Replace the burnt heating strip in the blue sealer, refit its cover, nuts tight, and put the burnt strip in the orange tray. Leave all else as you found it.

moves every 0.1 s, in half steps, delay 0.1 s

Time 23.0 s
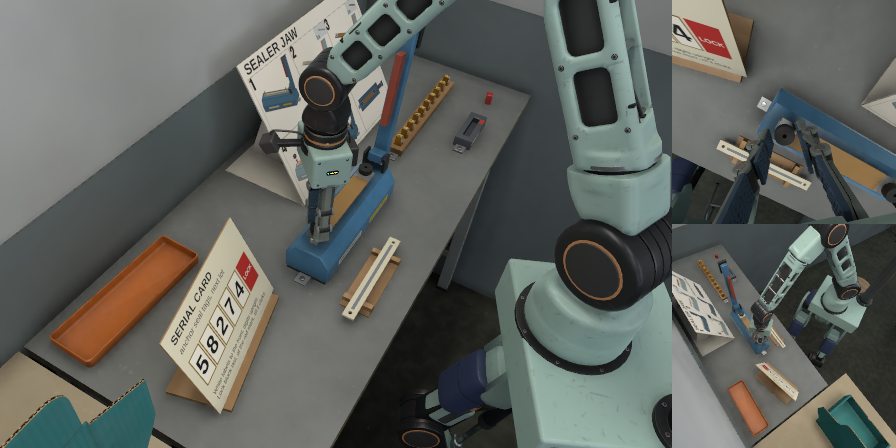C546 R507684422500600499482500598034e559547398

R500500500500606500500
R500500500500606500500e484498479
R500500500500606500500
R502500501501606498500
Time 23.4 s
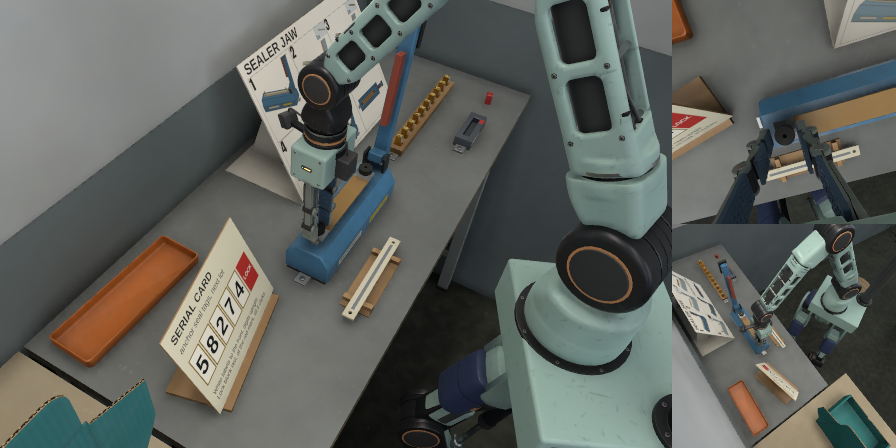C546 R507684422500600499560501580034e555546393

R500498500501606498500
R500500500502608501500
R500500500502608501500
R500500500500606500500
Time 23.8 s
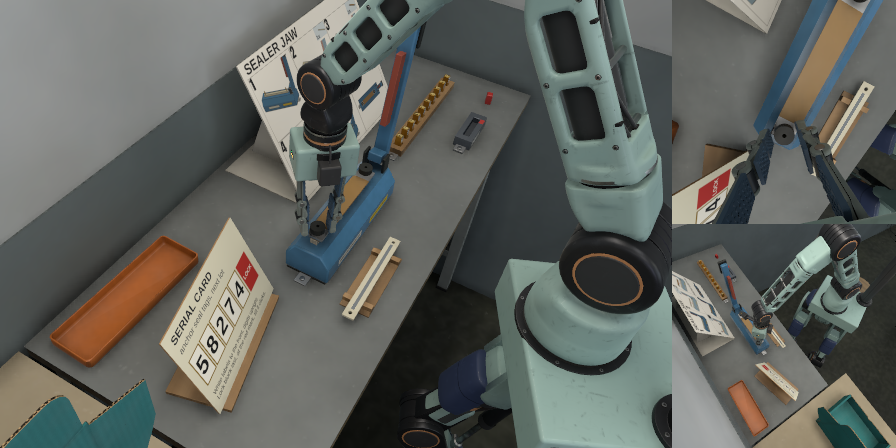C546 R507684423500600500599500511034e551546387

R500500500500606500500
R500500500502606501500e486502480
R501500498502606501500
R500500500500606500500
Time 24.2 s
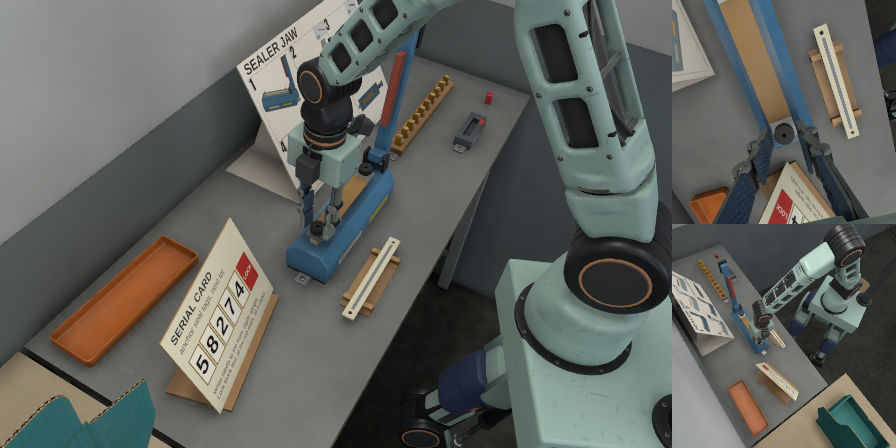C546 R507684422500600500577500436034e547547382

R500500500500606500500
R500500500500606500500
R501500498500598500484
R500500500500558500500
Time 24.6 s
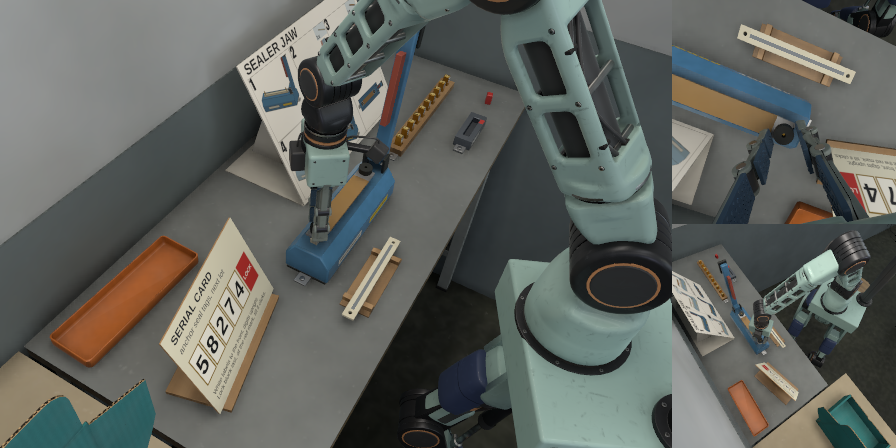C546 R507684422500600500506500400034e542548376

R499500502500512500500
R500500500500456500500
R500500500501414498500
R500500500500396500500
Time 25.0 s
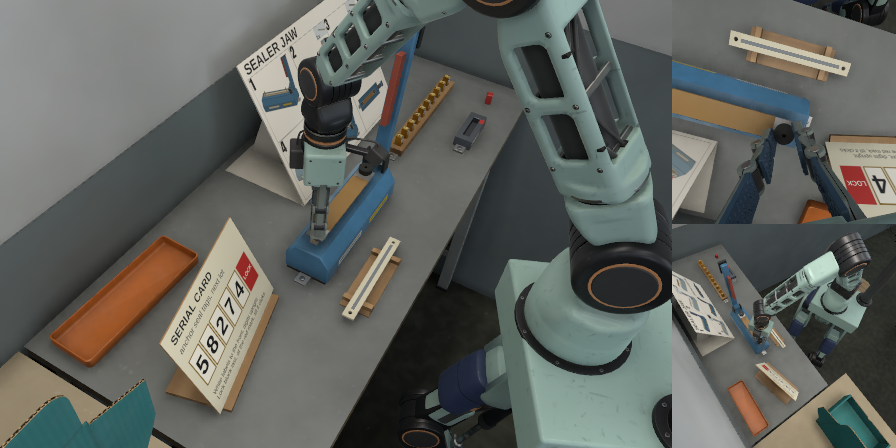C546 R507684423500600500512500401025e542548376

R500500500500392500490
R500500500500392500500
R500500500500392500500
R500500500498392499500
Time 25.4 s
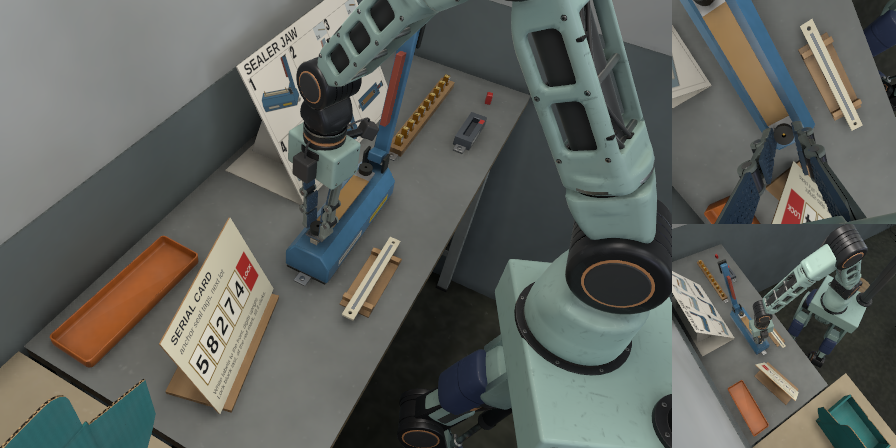C546 R507684422500600501581500441024e546547380

R500500500498394499500
R500500500498392499500e523498532
R500500500498394499500
R500500500498392499500
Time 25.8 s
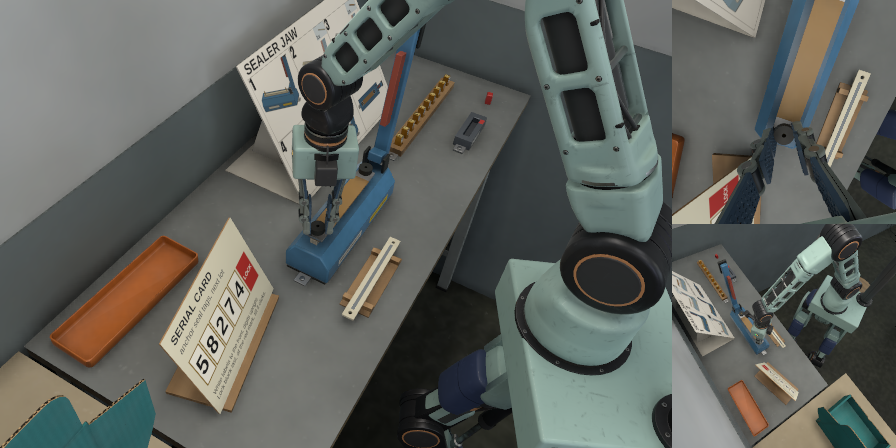C546 R507684422499600500598500519024e551546386

R500500500499394497500
R498500499499392497500
R498500499500392500500
R500500500500394500500
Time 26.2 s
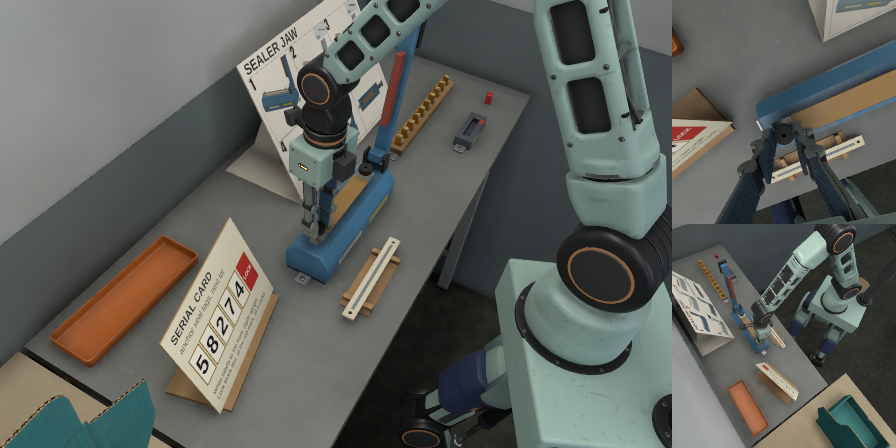C546 R507684423500600500554500584024e554546392

R500500500500392500500
R498500499500394500500
R498500499498394499500
R498500499498394499500e523508532
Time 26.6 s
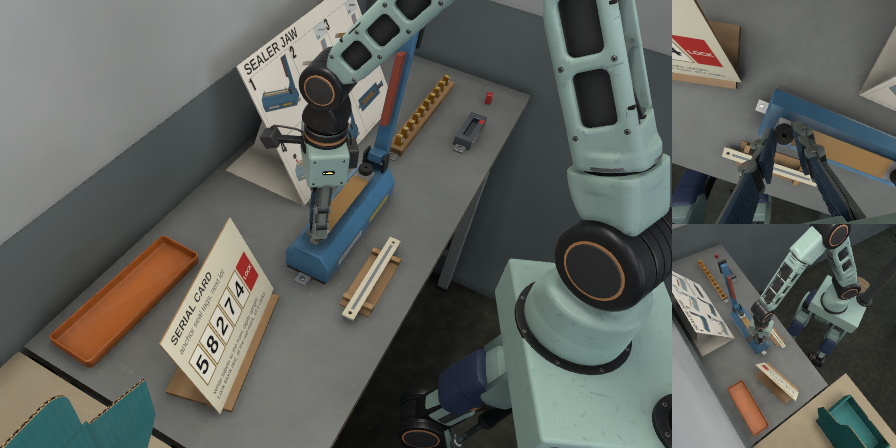C546 R507683423500600500476500597024e558547396

R498500499498392499500
R498500499498394499500
R498500499498396499500
R498500499498394499500
